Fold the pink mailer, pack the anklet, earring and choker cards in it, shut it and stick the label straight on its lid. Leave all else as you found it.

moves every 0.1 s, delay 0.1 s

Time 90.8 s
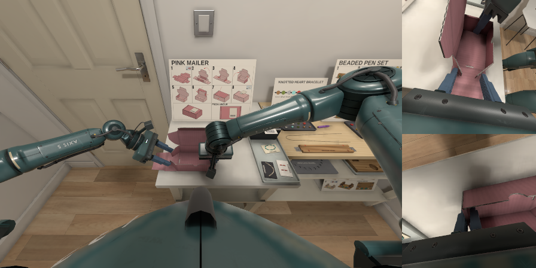C547 R511617324503597526400503501007e579534308 L470614325573568499498500400052e378561273 E500546

L511499500500500500490
L522499500500500500490
L527499500500500500496
L526499500500500500525
L517499500
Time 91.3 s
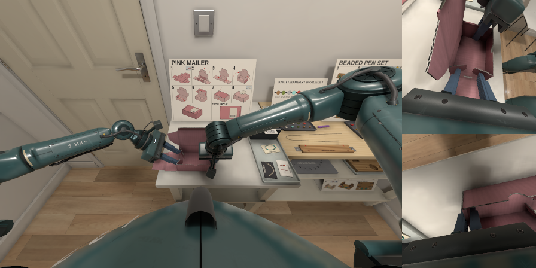C547 R511617324503597526400503501007e579534308 L479613325573568499498501400038e381562277 E500546

hold
hold
hold
hold
L500501498500502502490
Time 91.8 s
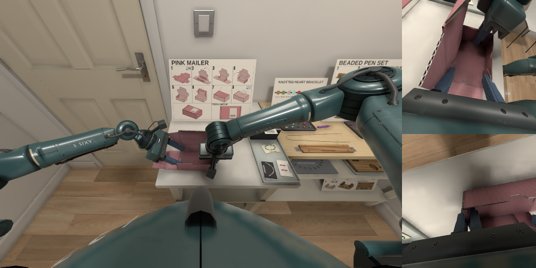C547 R511617324503597526400503501007e579534308 L481613325574567500499501400062e383563279 E500546

L491499499503505507490
L481498499507509511490
L477496500509510513490
L478497500508511513460
L483498500508513511460
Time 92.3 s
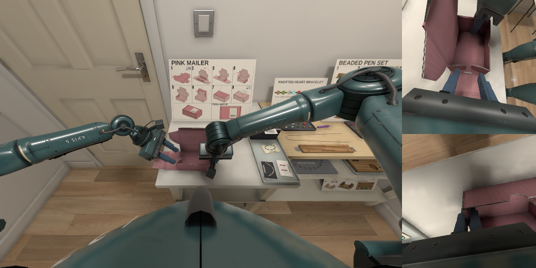C546 R511618324503597526400503501007e579534308 L474611325563578499486510401038e381559279 E500546

L488500500508514509467
L491500500507514509500
L492500499507514509500e503491507
L491500500507514509500
L491500500507514509500
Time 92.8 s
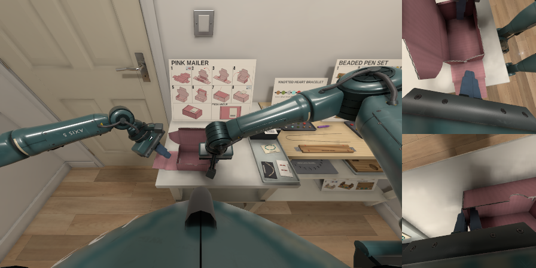C547 R511618324503597526400503501007e578534308 L468611325547588497459519411000e381555281 E500546

L491500500508514509500
L491500499508514508500
L491500499507514508500
L491500500507514509500
L491501500506515508500
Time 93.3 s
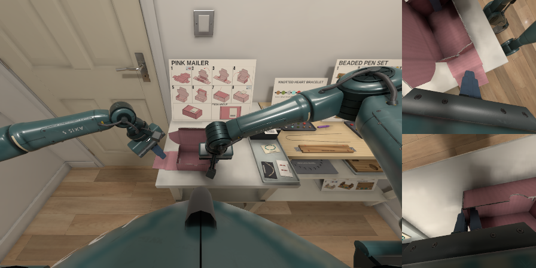C546 R511618324503597526400503501007e579534308 L463611324532595500434523429000e382552282 E500546

L489502499504516508500
L488503499503516507500
L488504500503516507500
L488504500502516507500
L488504500502517507500
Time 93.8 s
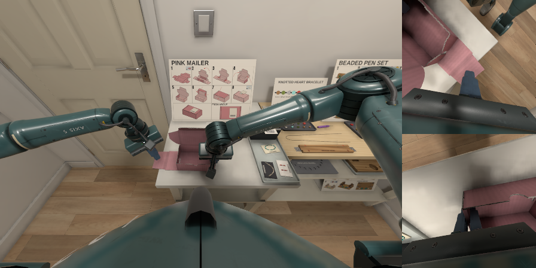C546 R511618324503597526400503501007e579534308 L457612324519598500413517454000e383551284 E500546

L488504501503517507500
L487503501503516507500
L488503501502516507500
L487503501502516507500
L488503501502516507500
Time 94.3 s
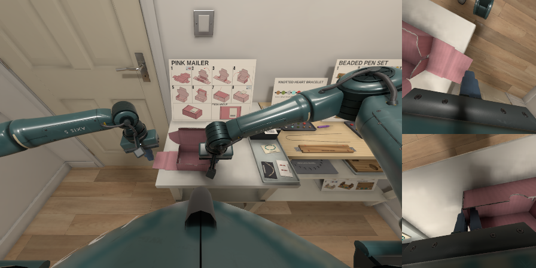C546 R511618324503597526400503501007e579534308 L450614324506600501402506484000e383550284 E500546

L488504501502515507500
L493507501502510504500
L497511501
L500512501e501501501
L501512500
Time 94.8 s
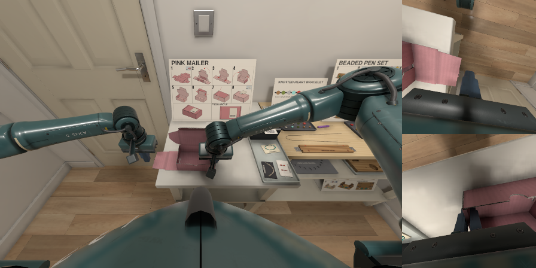C547 R511618324503597526400503501007e579534308 L446618324499600504400499502000e383550284 E500546

L500507500
hold
hold
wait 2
L502500502500501500500
L504500504
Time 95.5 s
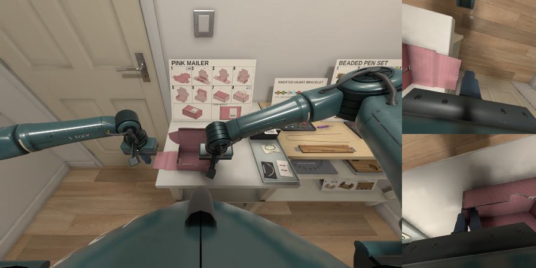C547 R511618324503597526400503501007e578534308 L446620324499600504400499502000e383550284 E500546

L507499503
L508498501
L506492500502500498500
L504487500504500496500
L503486501506500491500
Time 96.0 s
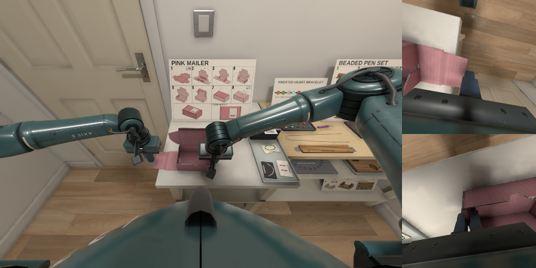C547 R511618324503597526400503501007e578534308 L449617325501600506400501502000e384550286 E500546

L505487501506500486500
L508490500506499483500
L511493500506499483500
L512497500506499486500
L514502500506498489500
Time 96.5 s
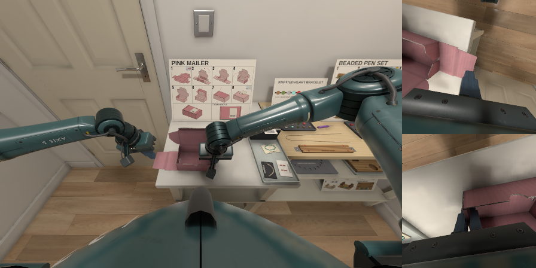C546 R511618324503597526400503501007e579534308 L454612325527595517404527503000e377549276 E500546

L515506500505498492500
L515507500504499494500
L514505500503499493500
L513503501503499491534
L507501500501499487500
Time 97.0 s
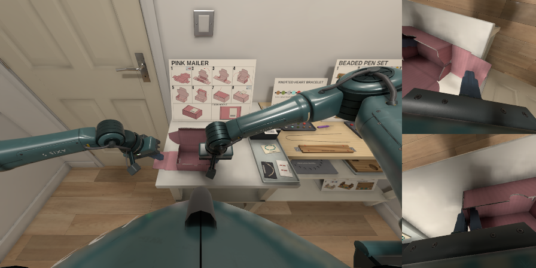C547 R511618324503597526400503501007e578534308 L461614325540588526409541503000e375552273 E500546

L502500500500500483500
L502499500500500483500
L505497501500500485500
L510495501500500490500
L514493501
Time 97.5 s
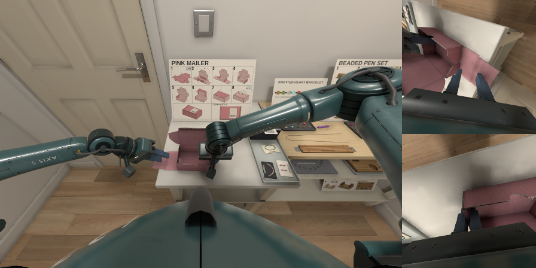C547 R511618324503597526400503501007e579534308 L464613325562574526423564502034e372554266 E500546

L516493500500500499500
L516493500
L516494500e506500512
L516495500
L517498500
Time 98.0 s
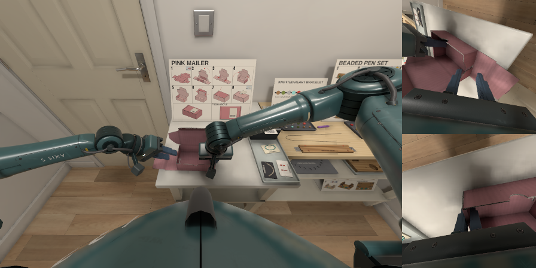C546 R511618324503597526400503501007e578534308 L473609325564572526425566503034e374555270 E500546

L516499500
L510500500
hold
hold
hold
L483499501498501504500
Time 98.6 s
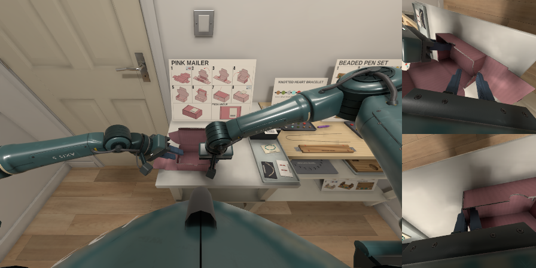C547 R511618324503597526400503501007e579534308 L478608324564572526425566503034e377556275 E500546

L466498501496502508466
L463501501495503511500
L468506501495504513500
L471508501494504514500
L471508501493503515500
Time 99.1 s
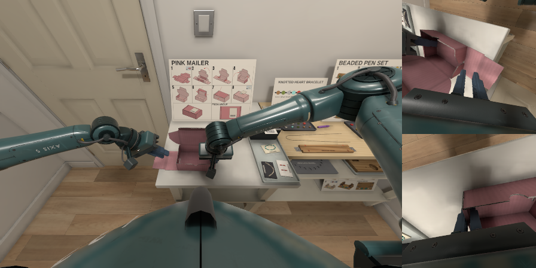C546 R511618324503597526400503501007e579534308 L464609325553583519416553502012e374551271 E500546

L472509501493503514500
L473512501494503514500
L476515501494503513500e505497509
L481517501494502511500e506499510
L489518500497501507500e504502506
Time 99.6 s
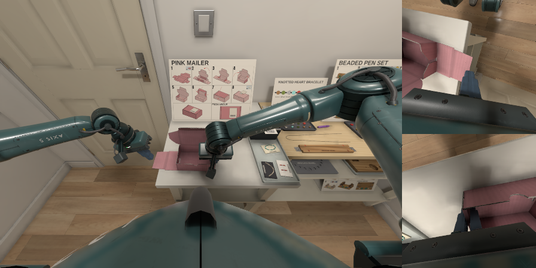C547 R511618324503597526400503501007e579534308 L449615325530595506405530503000e376549274 E500546

L496518500
L499511500
hold
hold
hold
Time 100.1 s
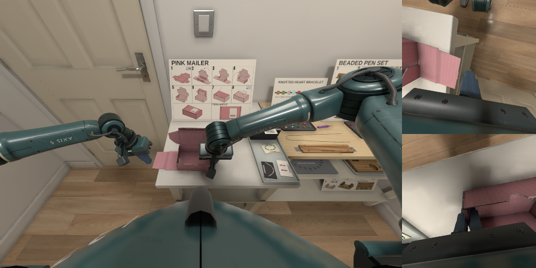C547 R511618324503597526400503501007e578534308 L446622325524597504403524503000e377551276 E500546

L500501501
L501501501
L505501501499500500500
L510501501
L511501501
L508499500
L506493500503499499500
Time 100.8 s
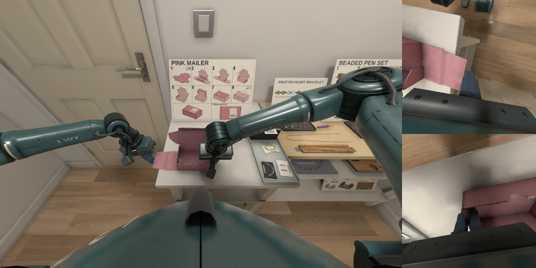C547 R511618324503597526400503501007e578534308 L450622326524597503403524503000e379552278 E500546

L507486500506498498500
L510483500507498497500
L513484500507499496500
L516486500507499494500
L517489499507498493500
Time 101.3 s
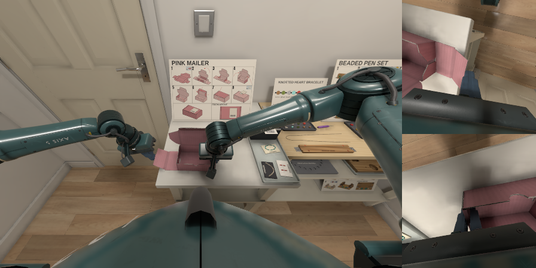C546 R512618324503597526400503501007e579534308 L453614326528595514404528502000e377550276 E500546

L516498499506498493500
L516505500505498494500
L517507500504498494500
L516505500504498493534
L511501500503499488500
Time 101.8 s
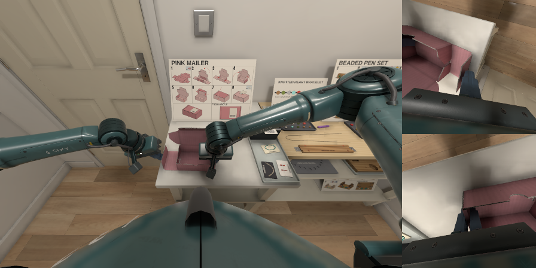C547 R511618324503597526400503501007e579534308 L462614325538589525408539502000e376552275 E500546

L506498500501500484500
L504498500499501482500
L504499500499500483500
L508496501500500488500
L513493501500500493500
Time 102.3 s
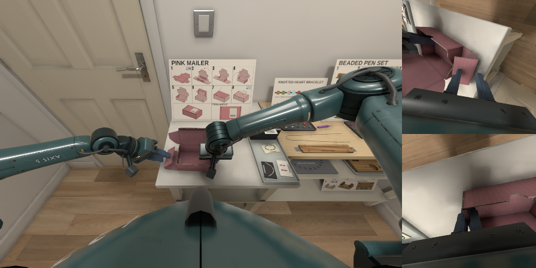C547 R511618324503597526400503501007e579534308 L465613325561575526422563502034e373554268 E500546

L516492501
L517493500e506499512
L519493500
L521495500
L518497500
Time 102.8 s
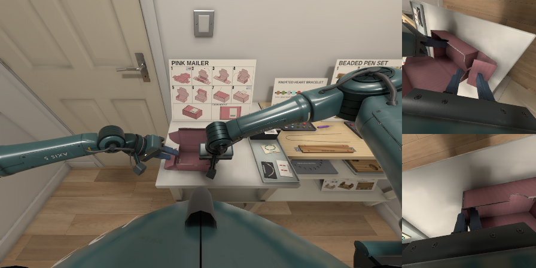C547 R511618324503597526400503501007e578534308 L474609325564573526425566502034e375554272 E500546

L516500500
L510501500
L504501501
hold
hold
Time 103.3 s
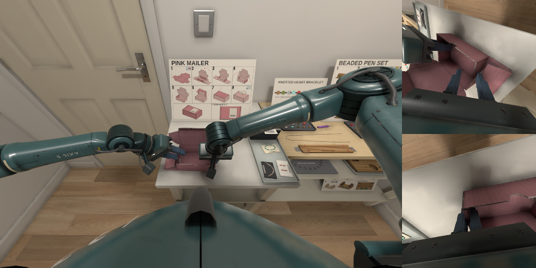C546 R511618324503597526400503501007e579534308 L480609325564572526425566502034e379556276 E500546

hold
L499498500
L497489500
L492480500500500500466
L481483501500500501500
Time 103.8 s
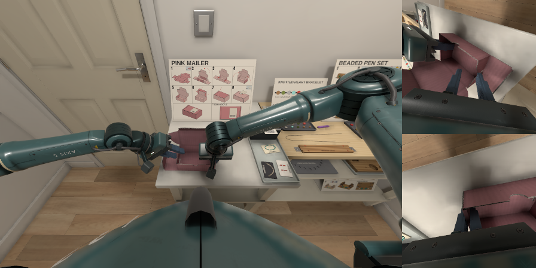C547 R511618324503597526400503501007e579534308 L479606325564572526425566502034e378555276 E500546

L470492501500500502500
L463498501500500503500
L460501501500500503500
L461504502500500503500
L465509501500500504500
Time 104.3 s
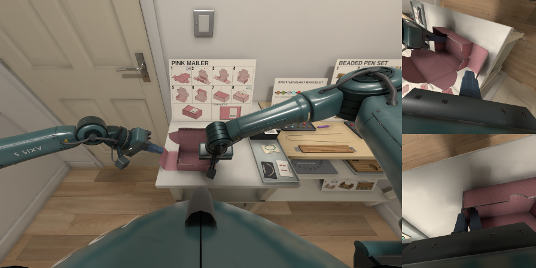C546 R511618324503597526400503501007e579534308 L461602325561575526422562502000e371550265 E500546

L474519501500500505500
L483527501500500505500
L495528500500500504500
L503524500
L504514500
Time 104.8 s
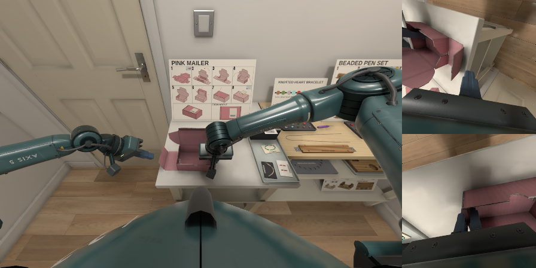C547 R511618324503597526400503501007e579534308 L452614325555579526418556502000e369550260 E500546

L502505500
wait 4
L500500501
L500500502
hold
hold
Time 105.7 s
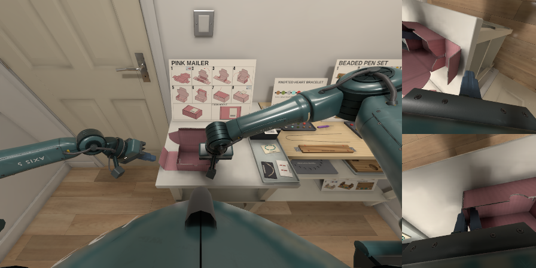C547 R511618324503597526400503501007e579534308 L452616325555579526417556502000e370551261 E500546

hold
L502487500500501508534e502491509
L504475500500501515500e505490516
L509475500500500518500e510492525
L513483500500499519500
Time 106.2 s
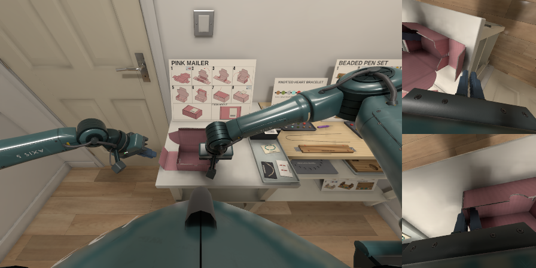C546 R511618324503597526400503501007e578534308 L454609325543586526410544503011e370549265 E500546

L517487501500500519500
L518489500500500517500
L511494500500500511500
hold
hold
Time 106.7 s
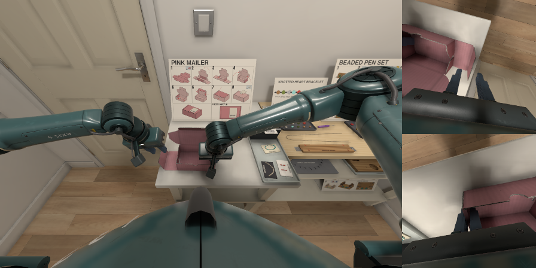C547 R511617324503597526400503501007e578534308 L461603325518595527402518503034e381546282 E500546

hold
L500500501500500500500
L501507501500500499500
L503518501500500496500
L504525500500500495500
L504523500
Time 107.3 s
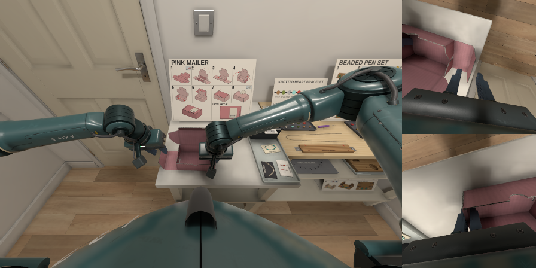C547 R511617324503597526400503501007e579534308 L461607325520594527402520503034e381548282 E500546

L503515500
L502507500
hold
hold
L500500500500500500466
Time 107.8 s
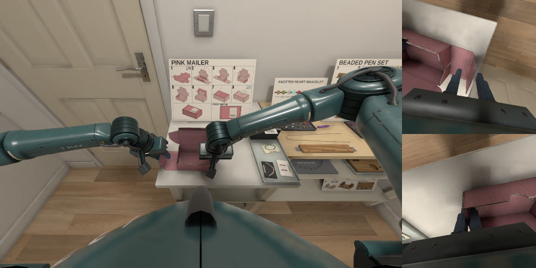C547 R511617324503597526400503501007e579534308 L463614325523594527403523503034e381551282 E500546

hold
hold
hold
hold
hold
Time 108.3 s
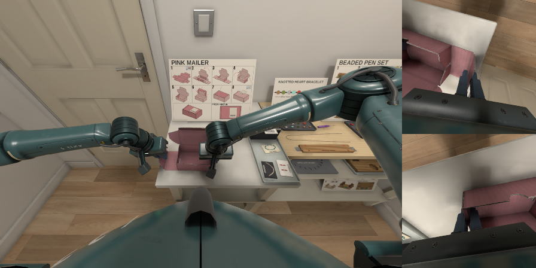C547 R511617324503597526400503501007e579534308 L463613325522594527403523503003e381551282 E500546

hold
L501500501
L502495501500500500500
L504488501500500502500
L507483501500500504500
L511482501500500506500
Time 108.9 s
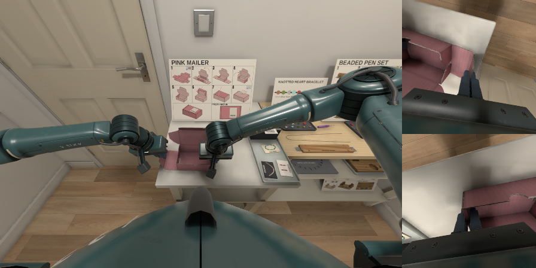C546 R511617324503597526400503501007e579534308 L463611325520594527402520503002e382550283 E500546

L514483500500500505500
L516485500500500504500
L518488500500500503500
L520491501500500503500
L516495501500500503500
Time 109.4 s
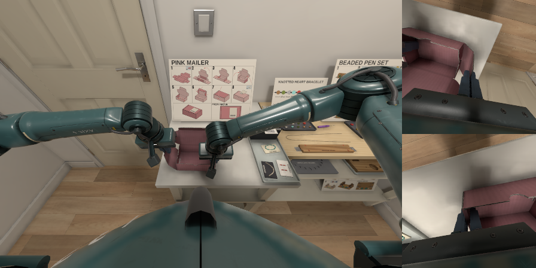C546 R511617324503597526400503501007e579534308 L470602325511596527401510503002e391547292 E500546

L508499501
hold
L500501501
hold
L500501501500499500532
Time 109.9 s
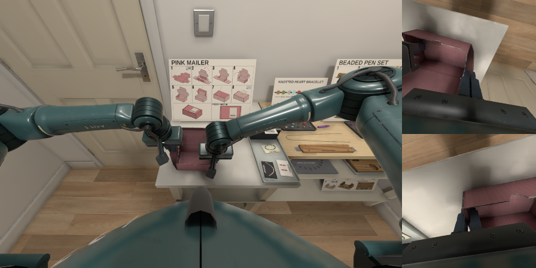C546 R511617324503597526400503501007e579534308 L474601325508596527400507503002e395546296 E500546

hold
hold
hold
hold
hold
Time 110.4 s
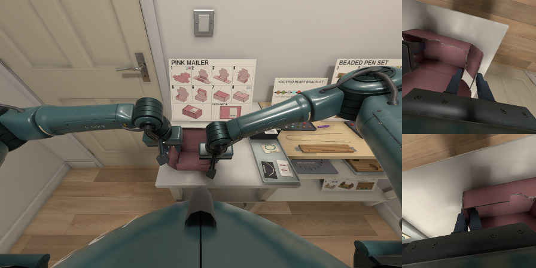C547 R511617324503597526400503501007e579534308 L474601325508596527400507502034e395546296 E500546

L497494500500501498500
L493482501500501494500
L485480501500500489500
L476489501499500485500
L471501501499500482500
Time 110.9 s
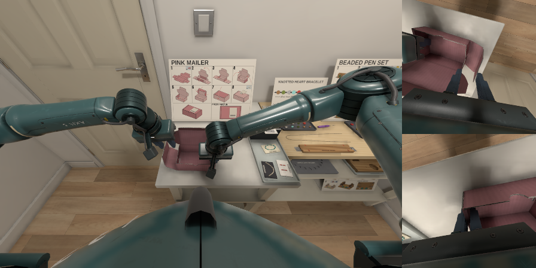C547 R511617324503597526400503501007e578534308 L469595325519594527402519503034e388544291 E500546

L471510501499500480500
L474519500499500480500
L477528501500500481500
L486533501500500481500
L501533500500500481500
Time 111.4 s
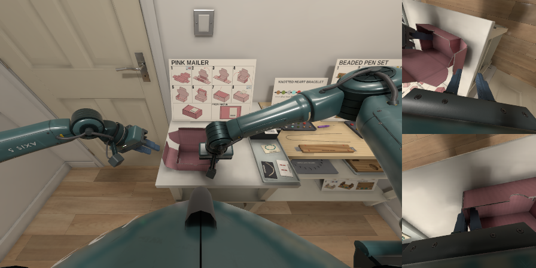C547 R511617324503597526400503501007e579534308 L455604326551582526415552503034e371548265 E500546

L508524501500500486500
L505511501500500493500
hold
hold
hold
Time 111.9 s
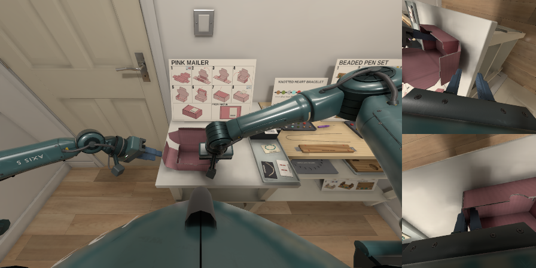C547 R511617324503597526400503501007e579534308 L457612326565572526425566503034e370552261 E500546

L507499501500499500500
L515498501e504498511
L518497500e505500512
L517497500
L517498500
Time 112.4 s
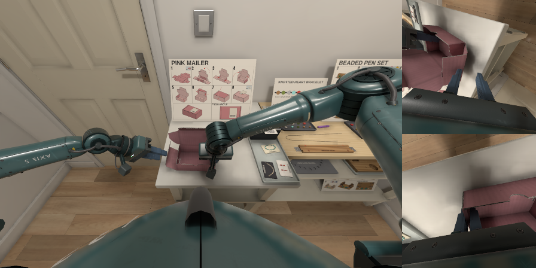C547 R511618324503597526400503501007e579534308 L463611326564572526425566502034e371552264 E500546

L518497500
L518497501500500501500
L518498501
L518498500
L517498500
